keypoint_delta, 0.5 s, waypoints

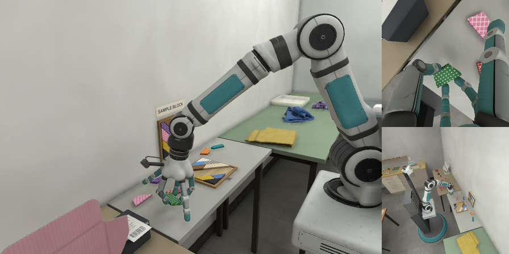R -75 477 707, -17 98 2, 71 11 69, 40, tips 0 -27 147, 108 -35 134, 17 23 147, -16 23 147, -104 -34 136. Base. Camera 542, -1 32 95, 100 4 0

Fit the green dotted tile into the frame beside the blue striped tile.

R550487537488493514407473521t500503499i500500500m499498500r500499500l500500499 B500500500
